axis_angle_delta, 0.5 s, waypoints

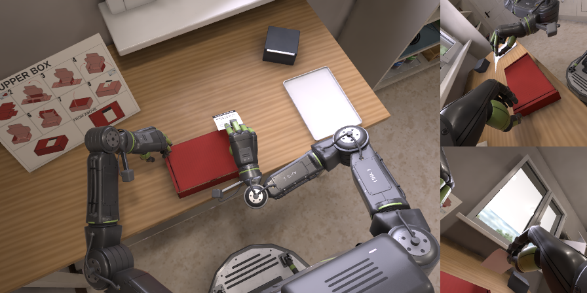R 535 -56 956, 87 -17 -47, 46 -9 88, 0, tips 15 40 124, 24 51 125, 6 53 125, -10 41 58, -22 41 53. L 553 172 923, 0 1 -100, -3 100 1, 21, tips 15 -28 125, 21 -65 125, 4 -65 125, -12 -65 121, -28 -68 109. Base. Camera 148 166 1885, 34 -17 -92, -42 -91 1

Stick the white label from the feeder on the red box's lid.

right position: -4.0 8.0 -0.7; rotation: -0.02 -0.02 1.00 7.0; thumb: 0.1 0.6 -0.2; index: -0.1 -0.4 -0.1; middle: 0.0 -0.2 -0.1; ring: 0.0 0.0 0.0; little: 0.1 -0.1 0.1
left position: 0.0 0.0 0.0; gripper: 2.1; thumb: 0.0 0.0 -0.1; index: 0.0 0.0 0.0; middle: 0.0 0.0 0.0; ring: 0.0 -0.1 0.0; little: 0.0 0.0 0.0
base: 0.0 0.0 0.0
